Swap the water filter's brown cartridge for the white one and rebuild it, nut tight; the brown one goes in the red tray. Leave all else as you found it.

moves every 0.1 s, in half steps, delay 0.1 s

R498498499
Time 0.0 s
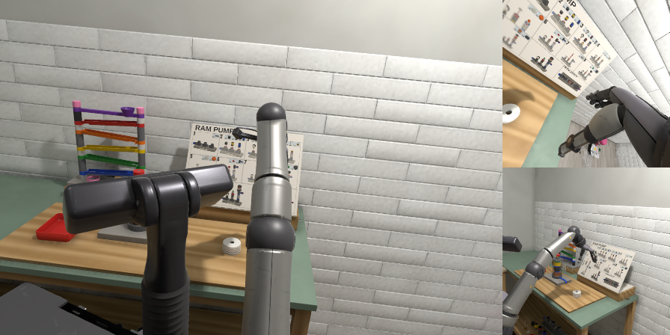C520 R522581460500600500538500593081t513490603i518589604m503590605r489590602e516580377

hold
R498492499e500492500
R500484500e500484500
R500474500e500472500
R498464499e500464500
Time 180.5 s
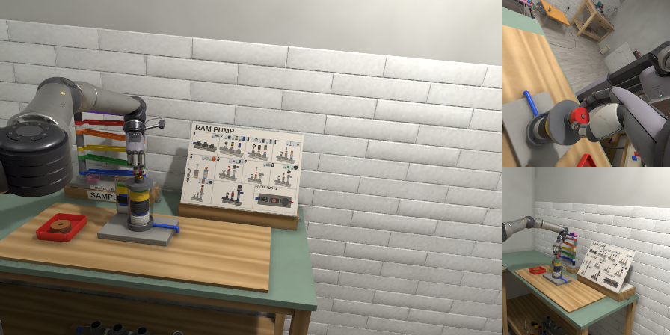C520 R423596486501600501516501401025t513522604i520559605m506561605r492534549e396537440

R496498499501630502500r500501499e559468505
R494500500501632502500t502522493r500501499
R494500500501632502500t502520494i499488497m499487496
R494500502501632502500t501518494i499489497m499489496r500501499
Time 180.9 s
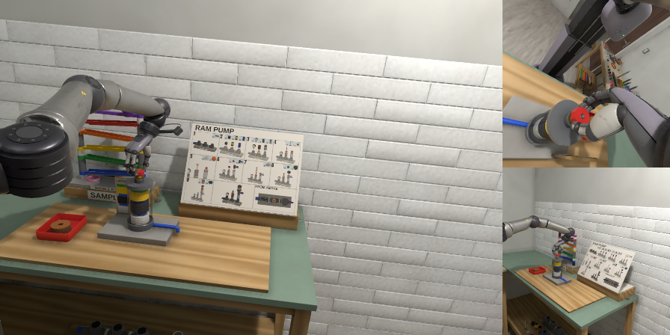C520 R423596486500600500441500420025t513522604i520559605m506561605r492535548e407533441

R494500502500632500500t500518495i499491498m499490497
R494500502500632500500t500516495m499491497
R495500503500632500500t499516495i498492498
R495500503502632499500
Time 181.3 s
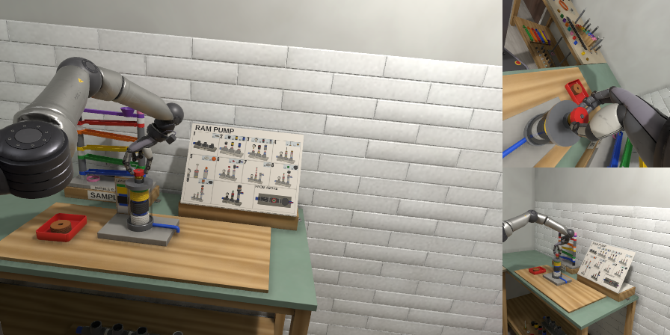C520 R423596485499600500401499487026t515521604i521559605m505560605r492536547e405524438

R497500503501632498500t499519494e445448457
R497500503499632498500t499523493i498491498m500491497
R499500502500608500500t499511498i499496499m500496499
R501500502500568500500t501500500i500501500m500501500
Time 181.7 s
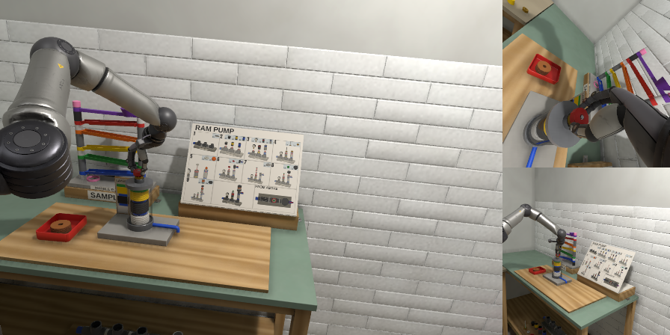C520 R422597485499600500422500562026t515520604i520557605m505559605r492536547e396515431

Rt501499500i501502500m500502500
R501500502501504498500t500498500i501504500m500504500
R498500501501464498500t500498500i500505500m500505500
R498500499501416498500t500498500
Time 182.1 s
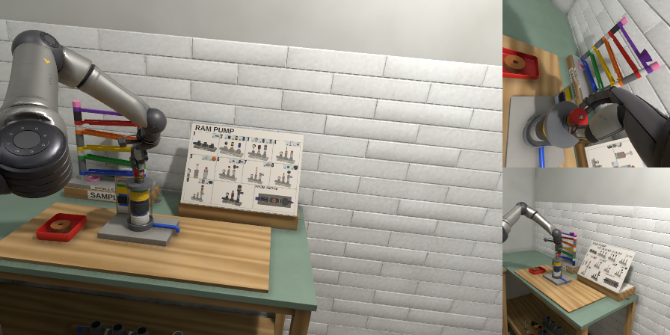C520 R422597486499600500443499582031t515516605i521560605m505561605r492536547e392513428

R499500498501378498500
R502500499499360498500t499499499i500501500
R501498498499356498500
R499498496500356500500t498500500i500501500r500499503
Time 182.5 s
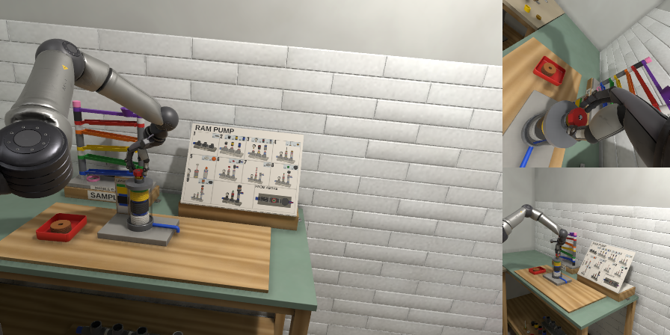C520 R422597486500600501406500534038t515514605i520563605m505564605r492536547e401517434

R499498496500356500500r500498505
R499498496500356500500r500498506
R499498498500358500500t499500500m500501500r500499505
R498498499500360500500t499501500m500500501r500500504
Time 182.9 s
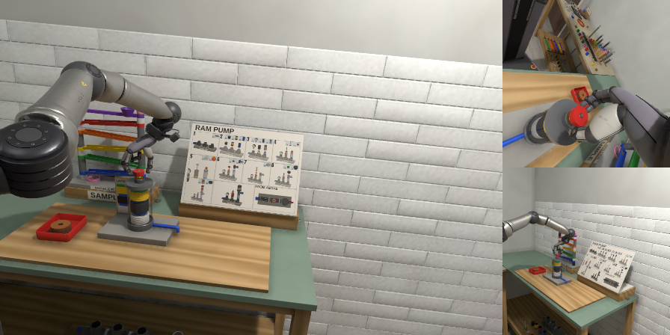C520 R422597486500600500415500448038t514514604i520564605m505564605r492534551e408528440

R498498499500390500500t499509500i500491500m500491500
R498498499500434500500t499512500i500489500m500488500
R499496498500472500500t500504500i500496500m500496500
R502498499502492499500t501504498i499499499m500500498r500500499
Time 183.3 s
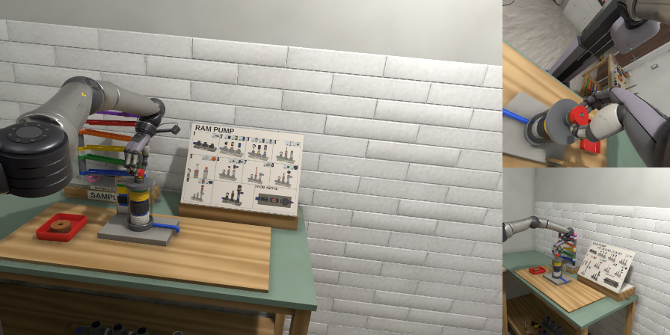C520 R422597486500600500468500405028t513520605i521561606m505559606r492534555e405536442

R502498499t501515495i498494498m500496497r500500497
Rt502524492i498489497m500490496
Rt502521493i499488497m500489496
Rt503522492i499485496m500487495r500500498
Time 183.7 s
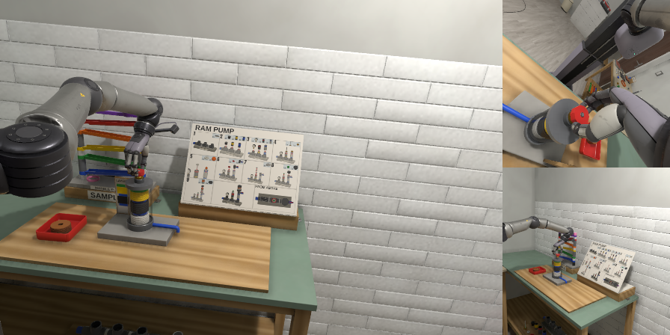C520 R422597486500600500472500404026t512522604i520561605m505560605r492534553e405536441

R501498496500518500500r500500498
R501498498500544500500t503523492m500487496r500500498
R503500497500566500500r500500498
R501500498500576500500
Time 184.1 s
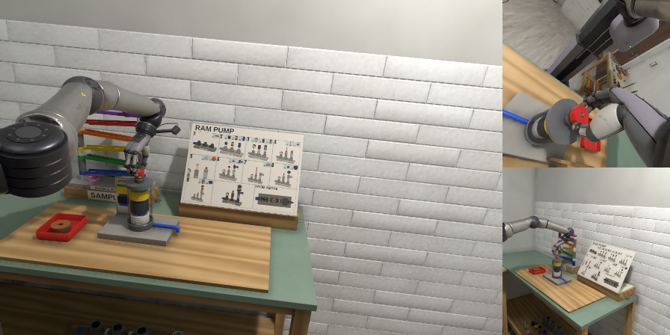C520 R422597486500600500458500409025t511522604i521560605m506559605r492534551e406535442

R501500498500580500500r500501498
R501498498500580500500
R501498498500580500500
R499500496500580500500t505523492r500501498
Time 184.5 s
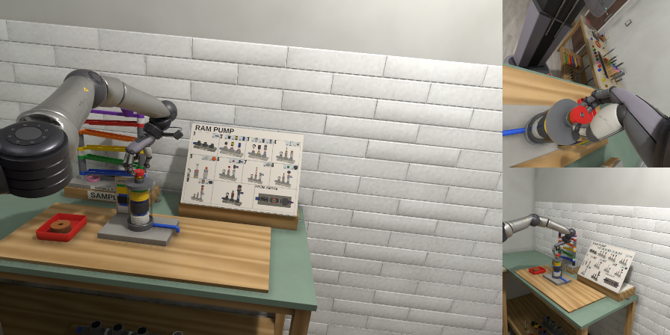C520 R423597486500600500421500439025t511522604i521560605m506559605r492535548e408531441

R499498496502580499500
R499498496502580499500
R499500498500580500500
R498500499501580502500
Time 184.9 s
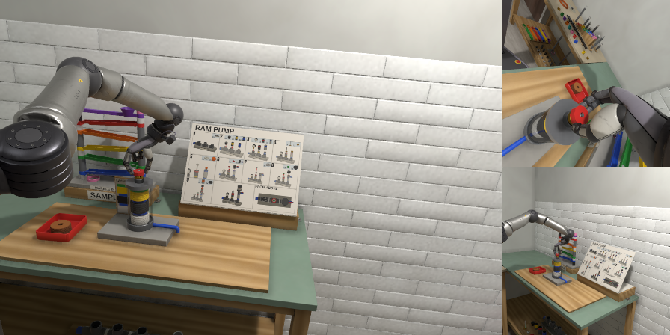C520 R423597486500600501401500484025t511522604i521560605m506559605r492536547e406525438

R498498499500578500500
R498498499500578500500t506524492
R498498499500572500500
R498500499500560500500
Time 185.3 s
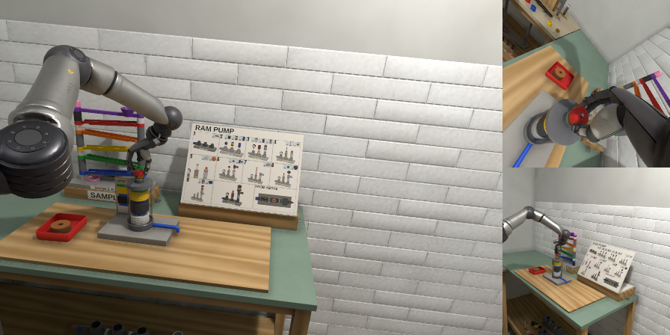C520 R423597486500600500405500531025t511521604i521559605m506559605r492536547e402519435

R498500499500550500500
R498500499500546500500
R498498499500546500500
R498500499500546500500
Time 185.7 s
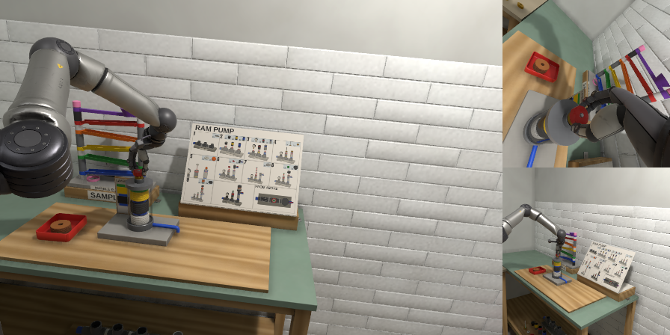C520 R423597486500600500420500560025t511521604i521559605m506558605r492536547e397516432

R498500499500546500500t508525491i497488497
R498500501500546500500
R498500501500546500500
R498500501500546500500
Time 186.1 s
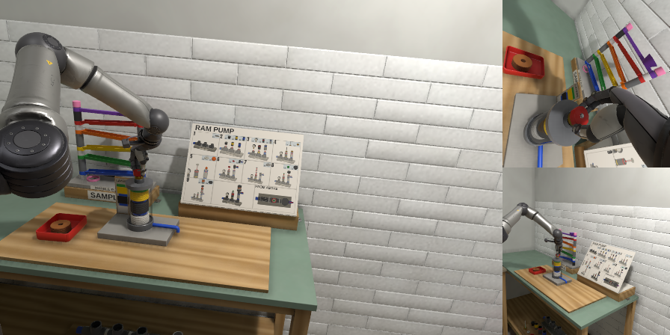C520 R423597485500600500439500579025t509521604i520558605m506558605r492536547e393514429

R498500501500540500500t511526491m498488496
R498500501500530500500
R498500501500522500500
R499500502502518499500
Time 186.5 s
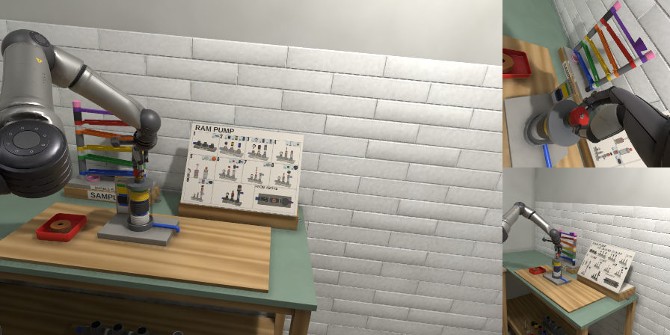C520 R423597485500600500458500591025t509521604i520558605m505558605r492536547e388513426

R499500502502516499500t513526490
R499500502500516500500
R498500501500516500500e496494493
R496500501500516500500
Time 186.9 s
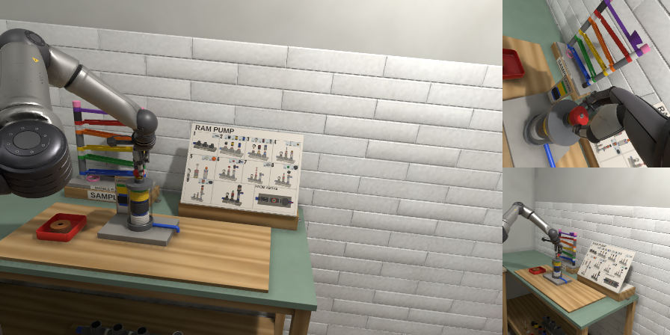C520 R423597485500600500467500594024t509521604i521559605m504557605r492536547e386513425

R496498501500516500500e500488492
R496498501500516500500t514526490i497487496m500491496
R496500501500516500500e500488492
R496500501500516500500
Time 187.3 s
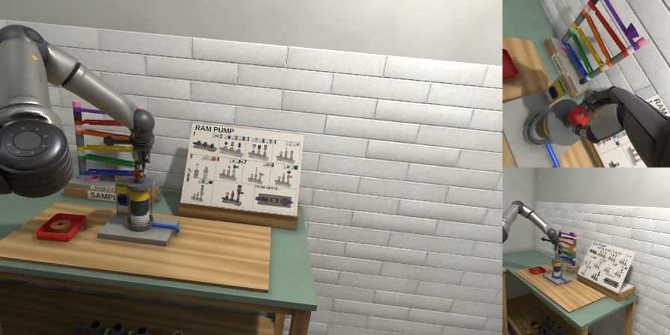C520 R423597485500600500475500597024t509521604i521559605m504557605r492536547e386511423

R496498501500514500500t515526490
hold
hold
Rt516526490m501492497
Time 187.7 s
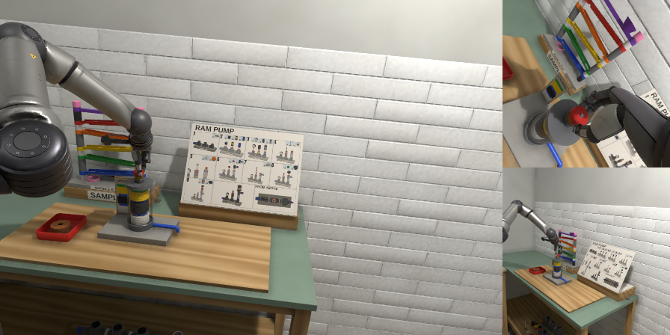C520 R423597485500600500482500598024t509521604i521559605m504556604r492536547e386510422

hold
Rt514526490
Rt508513497i498494499m500496499
Rt499500500i500501500m499500500
Rt500498500i500502500m499501500
Rt501497500i500503500m500503500
Rt502497500i500504500m500504500
